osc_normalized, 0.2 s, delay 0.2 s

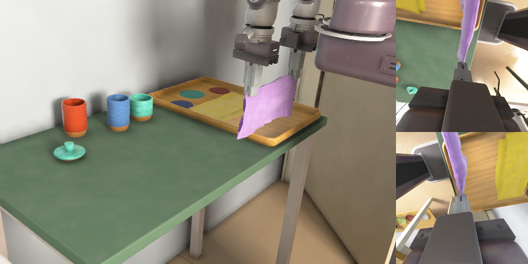R 285 -80 168, 1 1 -100, 100 -4 1, 2. L 292 130 167, 1 0 -100, -100 4 -1, 2. Base. Camera -194 955 480, 56 -72 -41, -77 -63 6

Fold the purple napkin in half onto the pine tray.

[-0.122, -0.238, -0.025, -0.011, 0.006, 0.021, 0.95, -0.139, -0.239, -0.020, -0.006, 0.000, 0.011, 0.93, 0.000, 0.000, 0.000]
